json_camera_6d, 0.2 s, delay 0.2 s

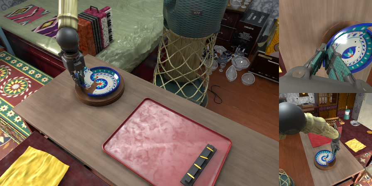R -291 -61 1022, -2 68 73, 77 -46 44, 9. Camera 829, 1 -68 -73
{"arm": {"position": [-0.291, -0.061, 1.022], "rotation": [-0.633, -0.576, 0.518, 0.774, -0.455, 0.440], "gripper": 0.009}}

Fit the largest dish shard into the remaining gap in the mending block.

{"arm": {"position": [-0.294, -0.055, 1.033], "rotation": [-0.632, -0.579, 0.515, 0.774, -0.456, 0.439], "gripper": 0.000}}
